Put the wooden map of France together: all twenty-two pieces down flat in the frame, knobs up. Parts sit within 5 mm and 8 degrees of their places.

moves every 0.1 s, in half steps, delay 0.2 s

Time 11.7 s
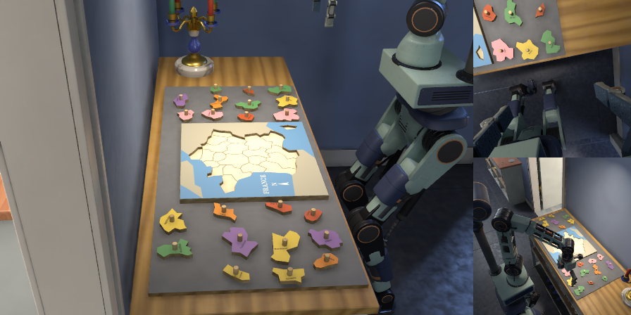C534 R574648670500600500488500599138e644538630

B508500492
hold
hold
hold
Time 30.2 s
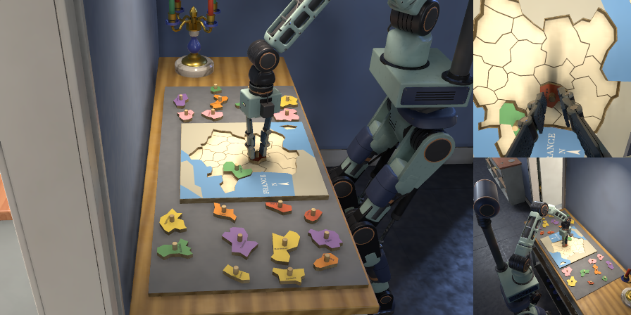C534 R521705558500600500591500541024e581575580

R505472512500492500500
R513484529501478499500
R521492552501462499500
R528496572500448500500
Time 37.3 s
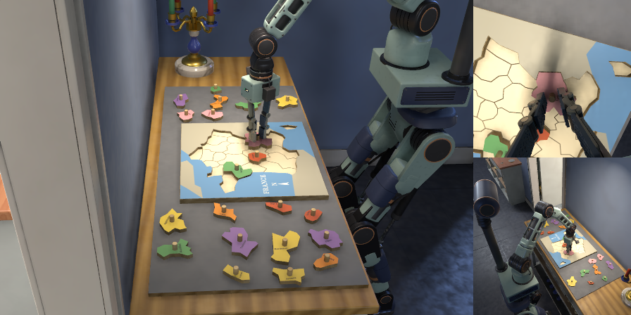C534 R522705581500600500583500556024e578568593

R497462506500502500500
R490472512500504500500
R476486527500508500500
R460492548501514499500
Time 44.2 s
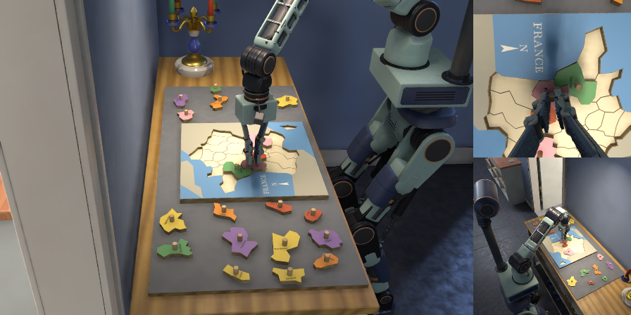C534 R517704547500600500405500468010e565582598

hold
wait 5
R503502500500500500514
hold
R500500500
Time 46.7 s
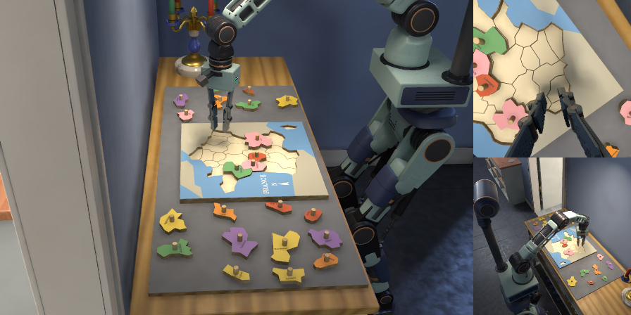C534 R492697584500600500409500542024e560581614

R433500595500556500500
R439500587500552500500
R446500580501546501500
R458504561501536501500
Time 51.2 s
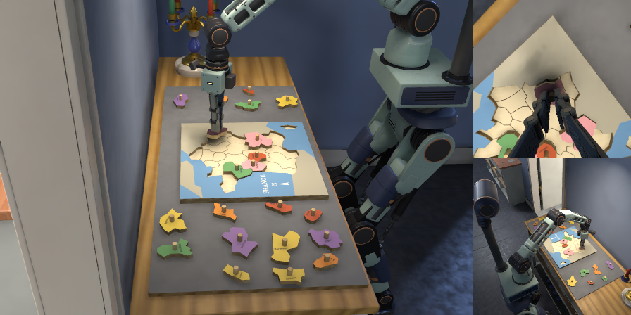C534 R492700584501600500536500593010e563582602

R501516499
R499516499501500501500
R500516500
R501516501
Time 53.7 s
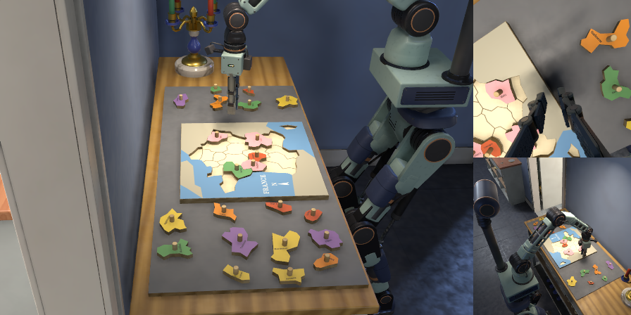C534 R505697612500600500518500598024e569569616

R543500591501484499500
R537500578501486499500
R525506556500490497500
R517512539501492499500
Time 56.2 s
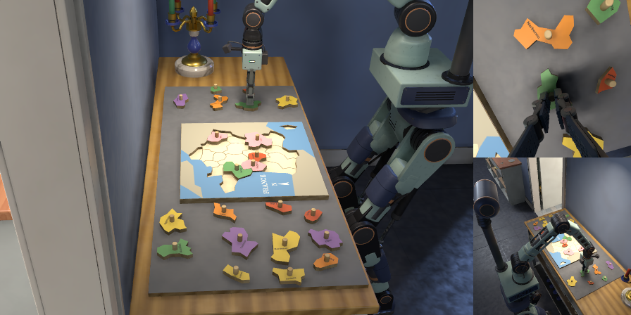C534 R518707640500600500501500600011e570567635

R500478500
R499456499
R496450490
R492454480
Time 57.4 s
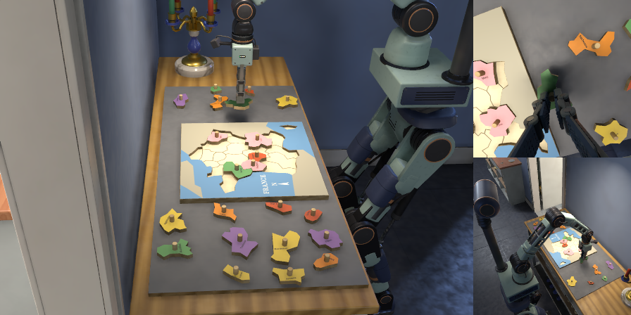C534 R508693616500600501498499600010e572565622

R460500398
R461502402499496501500
R467502411
R470502424499498501500
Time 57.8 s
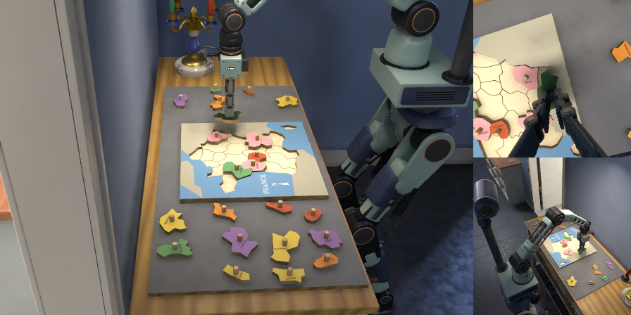C534 R500693594500600501496499600010e568572611

R478510444500498500500
R485520463
R491526481
R497526494
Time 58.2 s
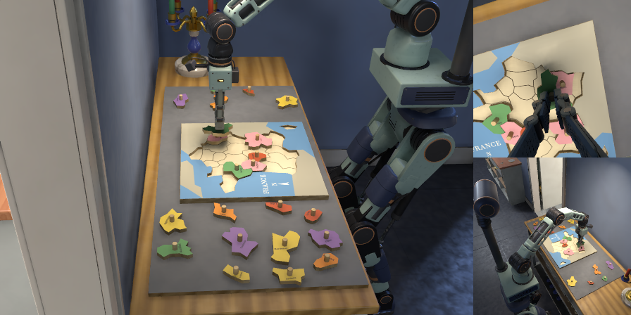C534 R493695577501600501494499600010e564580602

R500516500
hold
hold
R500500500
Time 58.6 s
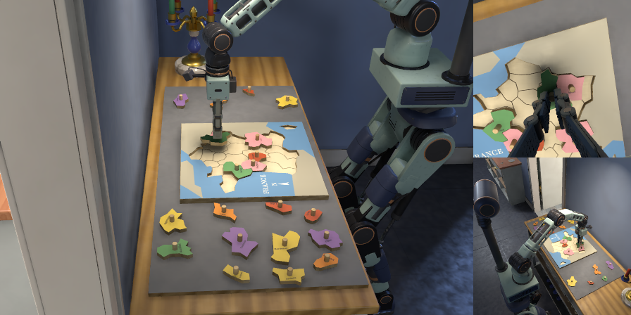C534 R492700574500600500494500600010e562584601

hold
R500506500
R503510500501500501500
R503514500
R501514499
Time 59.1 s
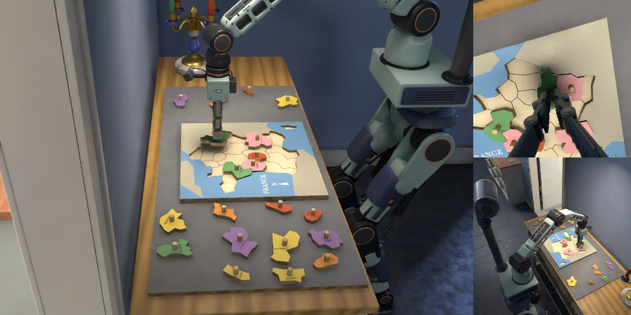C534 R492700574500600500494500600010e562585601

R500516500
R500516500
R500512500
hold
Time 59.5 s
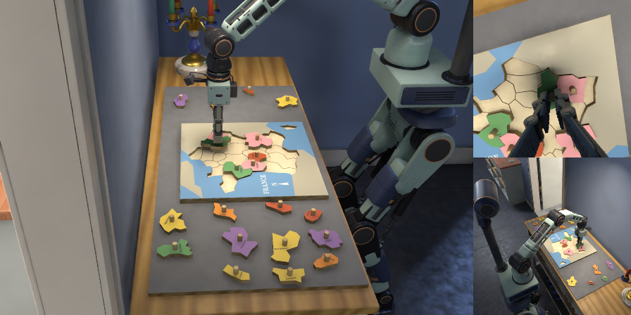C534 R492703574500600501494499600010e561586600

hold
R500502500500500500514
hold
hold
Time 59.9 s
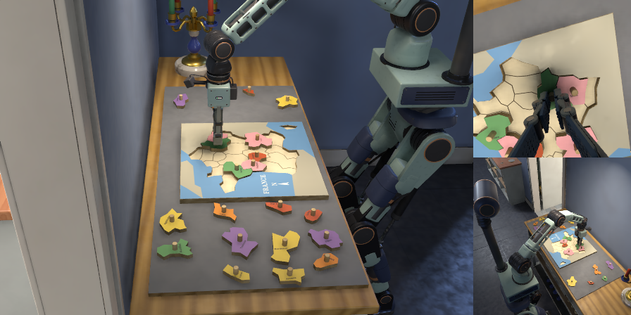C534 R492705574500600501494499600010e561587600

hold
R500496500
R500478500
R500462503
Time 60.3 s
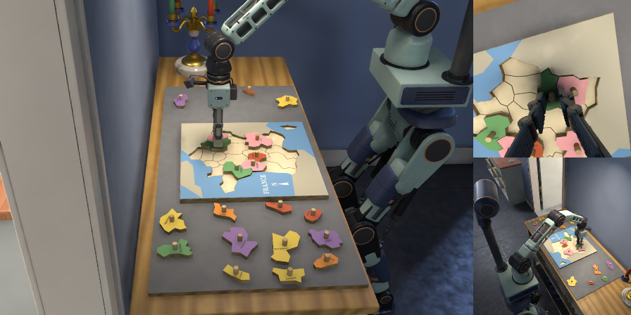C534 R492705574500600501494499600024e561587600

R501466510500502500500
R501480521500504500500
R500490544500506500500
R499492569500508500500
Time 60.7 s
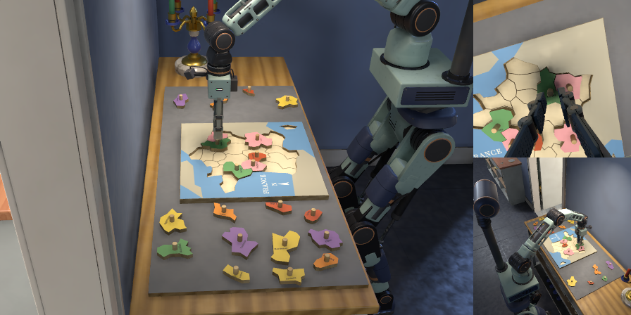C534 R493699576500600501495499600024e563583601

R501496589499510499500
R500498603499512499500
R500500609500514500500
R501500610500514500500
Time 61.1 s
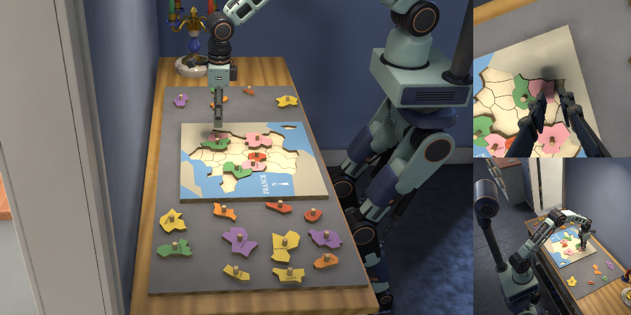C534 R493697592500600500501500600024e563579608

R501498610500512500500
R501500608500512500500
R501500608501514499500
R500500609501514499500
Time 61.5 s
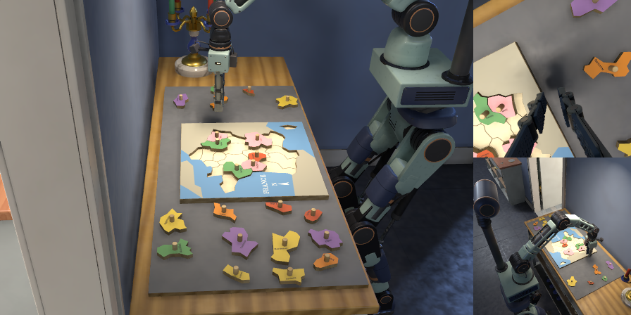C534 R493697616500600500511500599024e563575620

R500500595500512500500
R501500581500510500500
R500506559500506500500
R500514541500504500500
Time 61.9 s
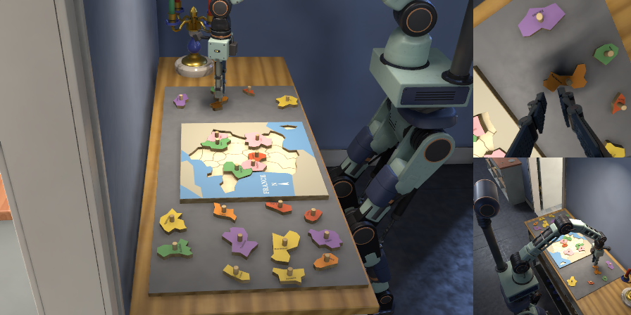C534 R493697638500600500521500598024e563575630

R499518523
R500516508
R500510500
R500504500
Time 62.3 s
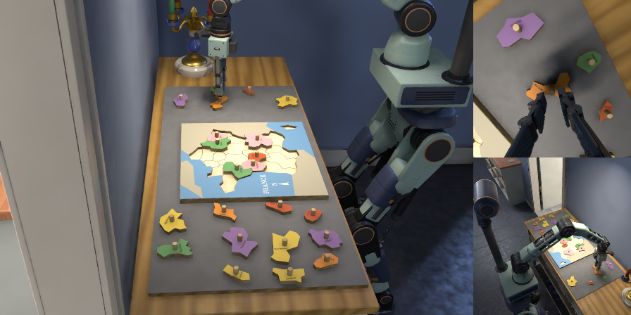C534 R493700646500600499523501597024e562577635

hold
hold
R501514499
R501526499
R500528500501502499500
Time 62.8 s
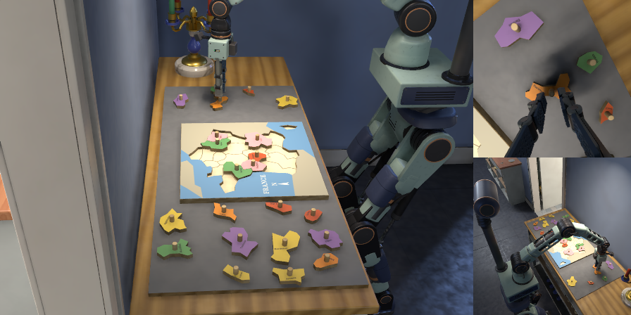C534 R493701646500600500523500597024e562578635

R500520500501502501475
R500512500501500501500
hold
hold
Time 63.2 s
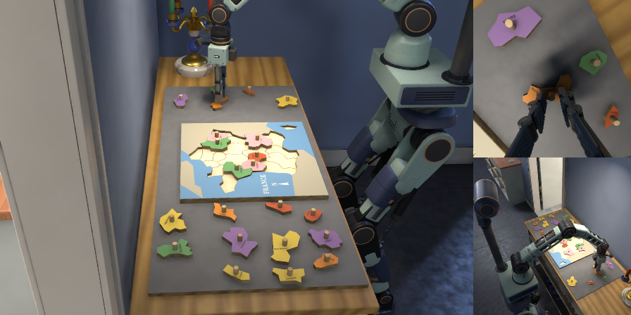C534 R493706646500600500524500597024e560580635

hold
hold
R500496500
R500476500
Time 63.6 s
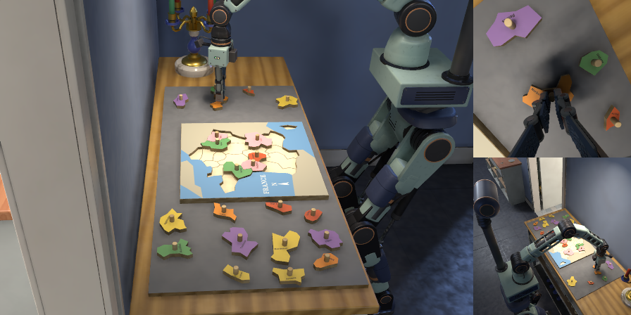C534 R493707646500600501524500597010e560580635

R501456499
R506448492500496500500
R512454481499490499500
R524466459499480499500
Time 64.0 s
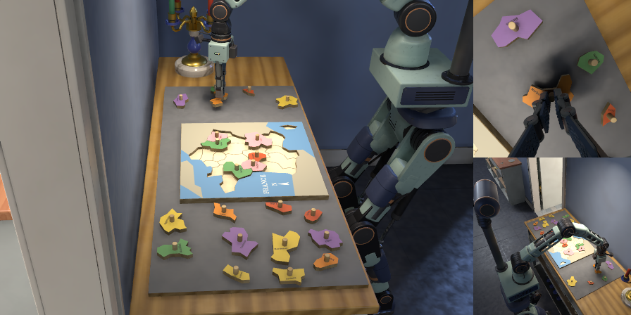C534 R493702646500600501524500597010e562577635

R536478439500472500500
R547488418500462500500
R558496406501454499500
R560500403500454497500
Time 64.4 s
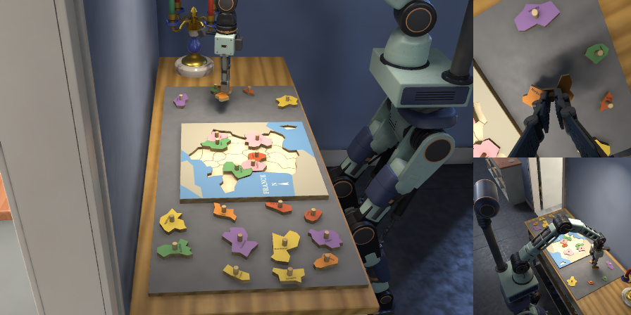C534 R498694638499600500510500599010e567570632

R559500402499454499500
R561500401499452499500
R562500399499452499500
R559500402499454499500
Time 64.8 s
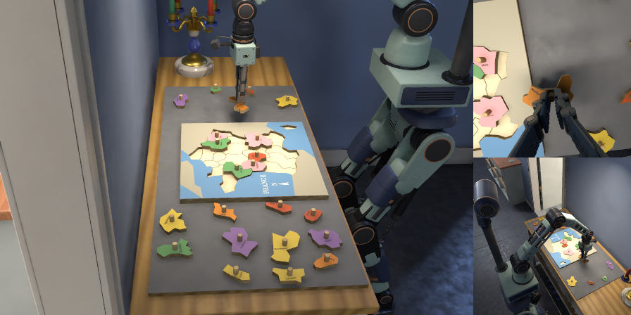C534 R511693616500600500475499597010e574563624

R559500402500452500500
R559500402500452500500
R558500403499454499500
R554500412499460499500
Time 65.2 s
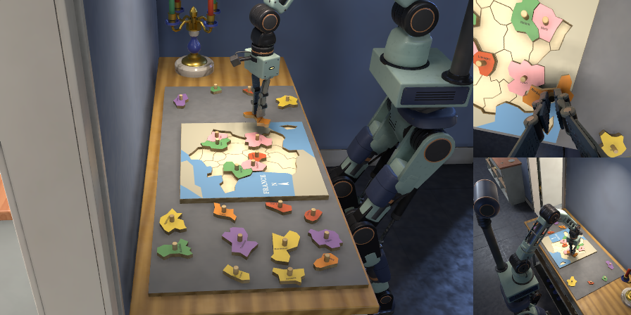C534 R525694594500600500441499581010e579559617

R545502425499466499500
R535512443499472499500
R524522464500482500500
R512526481500490500500
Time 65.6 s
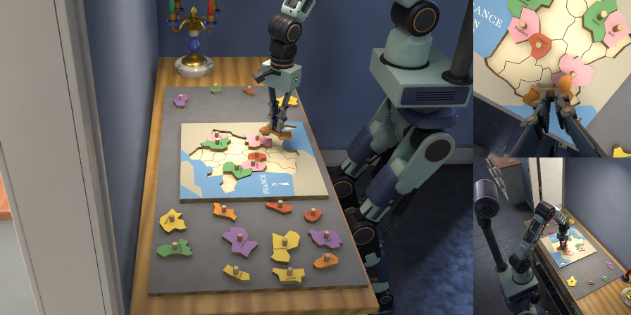C534 R536694575500600500419500559010e583558610

R503526494
R500518500
hold
hold
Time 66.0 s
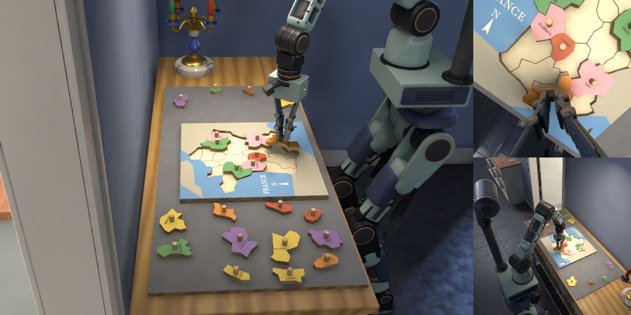C534 R540699570500600500414500551010e581561606

hold
hold
R497498500
hold
hold
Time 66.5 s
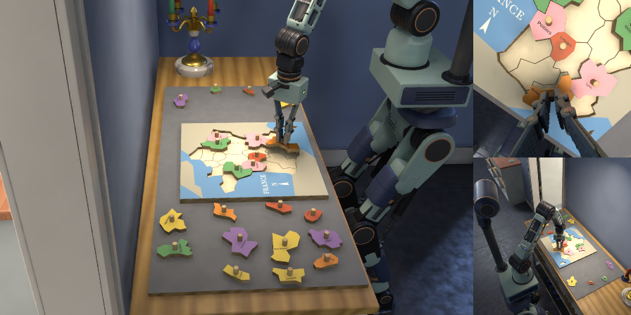C534 R540700570500600500414500551010e580561606

hold
R501506501
R501512501500502500500
R501516501
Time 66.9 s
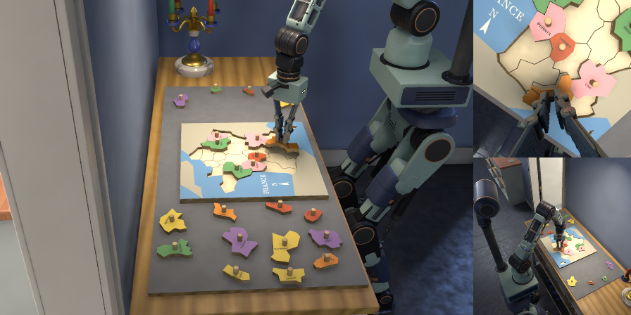C534 R539700570500600500414500551010e580561606

R500516500
R500516500
R500516500
R500510500
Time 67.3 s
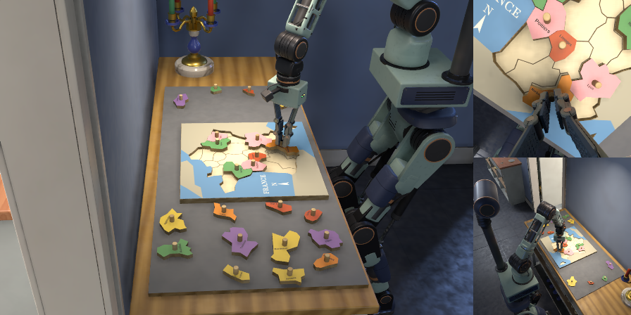C534 R539703570500600500415500552010e579563605

hold
hold
R500500500500500500514
hold
hold
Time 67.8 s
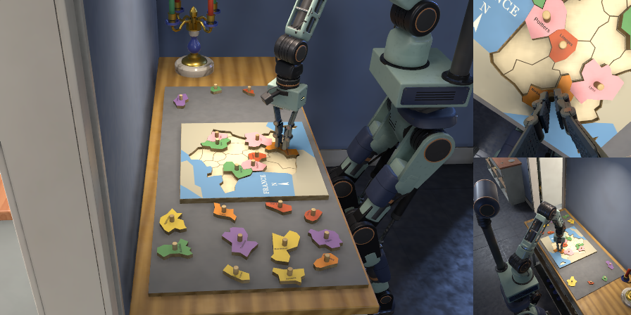C534 R539705570500600500415500552010e578564604

hold
R500496500
R500480500
R501464501
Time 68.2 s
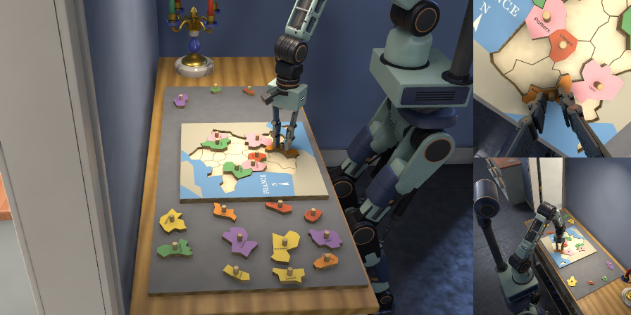C534 R539705570500600500415500552024e578564604

R502466509
R503478524
R505488550
R511492574499502499500
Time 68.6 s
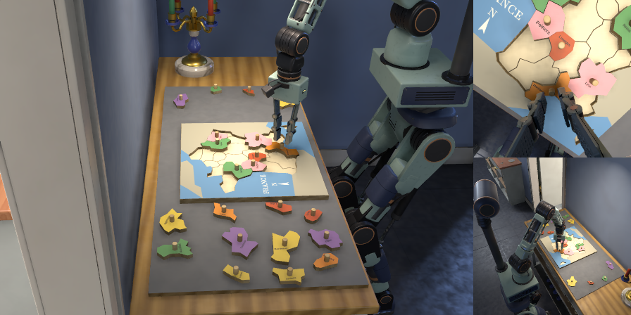C534 R540699571500600500415500552024e581560606

R512496598
R514500612500502500500
R516500621
R518498620500502500500
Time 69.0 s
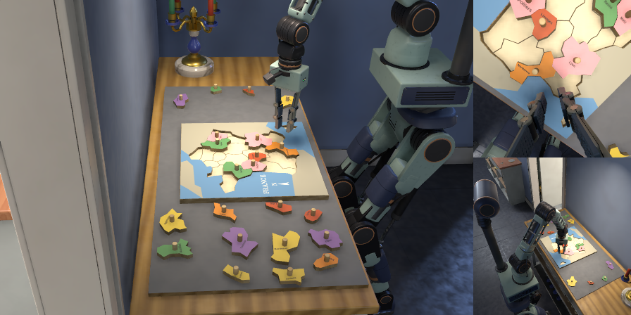C534 R542697586500600499415500553024e584556615

R517500618501504499500
R516500621
R516500621
R518500617501502501500
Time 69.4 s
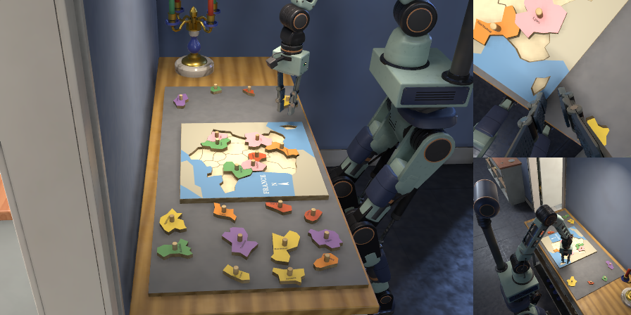C534 R545697612500600499416500555024e588552629

R516500608
R513500588501502499500
R509506565
R505512544
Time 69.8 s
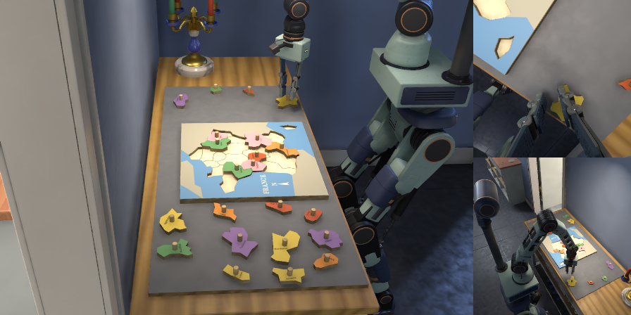C534 R549697638499600499417500556024e592551642

R503518524
R501518510
R500512503
hold
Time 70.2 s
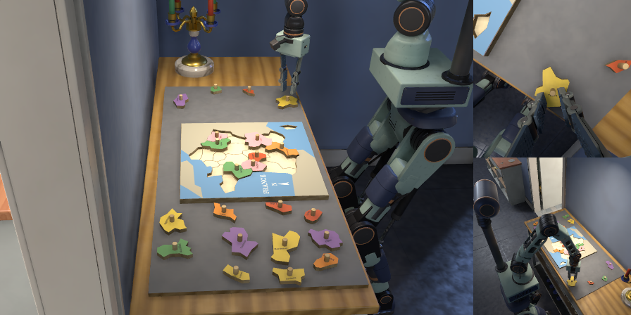C534 R551699648500600499417500556024e592552647

hold
hold
R501512499
R501526499
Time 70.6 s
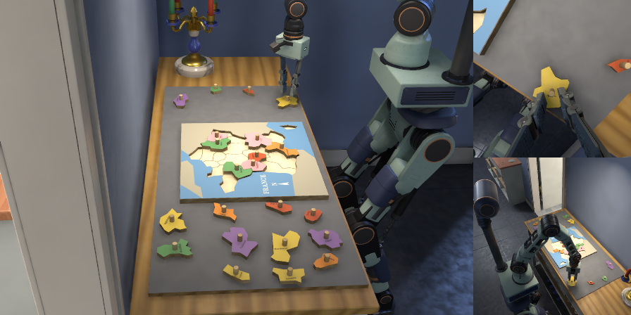C534 R551701649500600500417500556024e590553647

R500528500
R499522501501500501475
R500512500
hold
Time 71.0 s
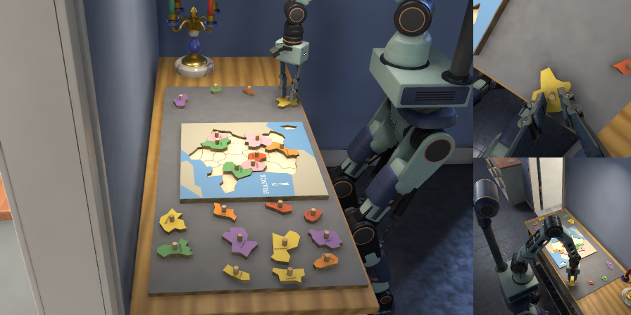C534 R551706649500600500417500556024e587555648

hold
hold
hold
R500496500
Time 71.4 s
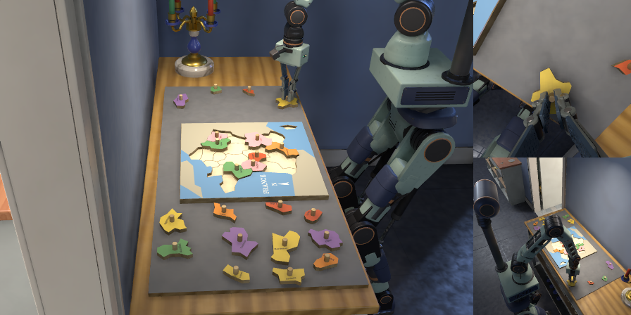C534 R551707649499600500417499556010e585556647

R500476500
R500456497
R496448490500502500500
R489454480499506499500
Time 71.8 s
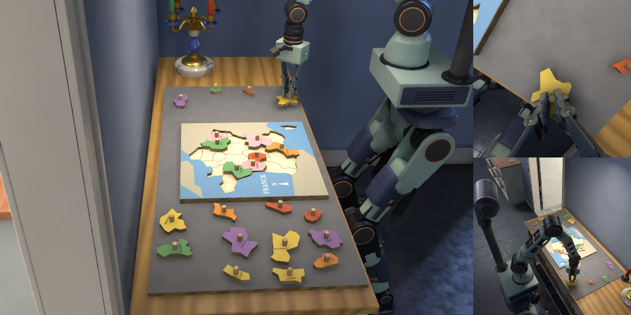C534 R551703649499600500417499556010e587555647

R476464457499510499500
R467476435500512500500
R455490413500516500500e479506465
R450498402500520500500
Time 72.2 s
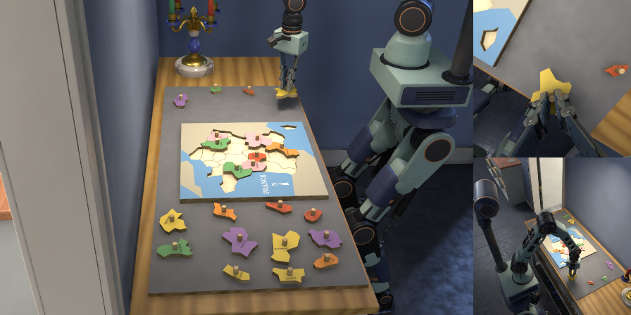C534 R547694642500600500420500561010e594550643

R446502395499522501500
R446500392499522501500
R450500396499520501500
R449500397499520501500
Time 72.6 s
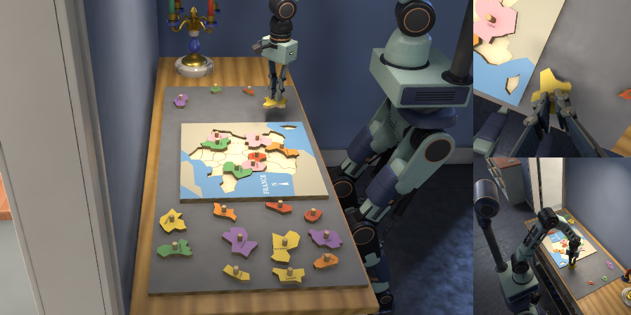C534 R536693620500600501430500572010e588552634

R448500396499520501500
R448500393500522500500
R448502396499522501500
R448502393499520501500
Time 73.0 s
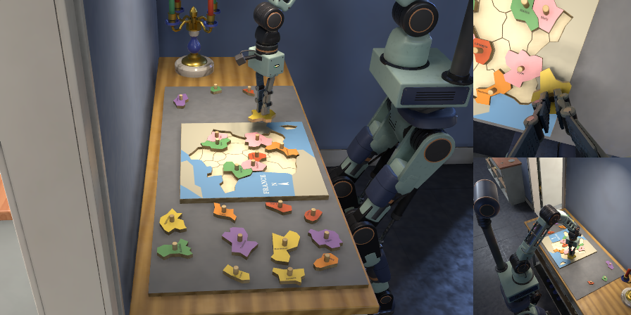C534 R525693597500600501442500582010e580558621

R449500397499520501500
R449500397499520501500
R454500406499518501500
R463502422500516503500
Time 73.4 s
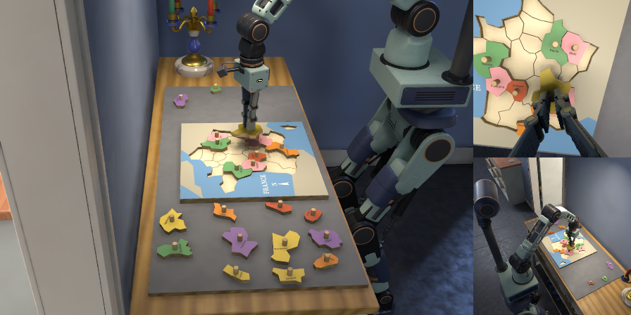C534 R513693574501600500457500590010e573567608

R471510442500512503500
R480520464499508501500
R488526481
R496526493
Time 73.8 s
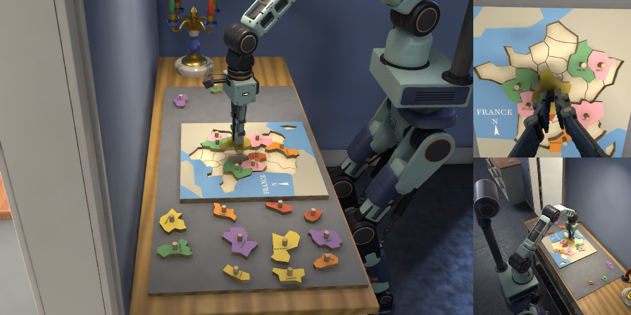C534 R506695559500600501467500594010e569577598

R500516497
R500506500
hold
hold
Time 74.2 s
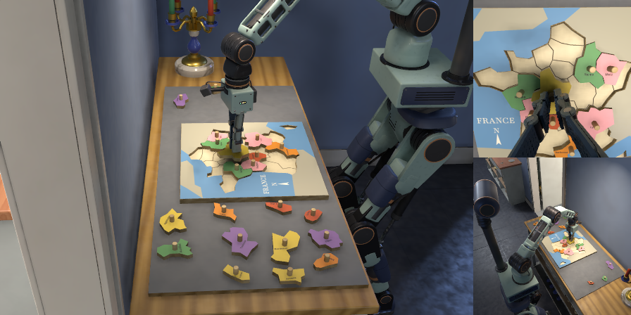C534 R505700557500600500468500595010e566581596

R500504500
R501510501501498501500
R501516501
R503516500
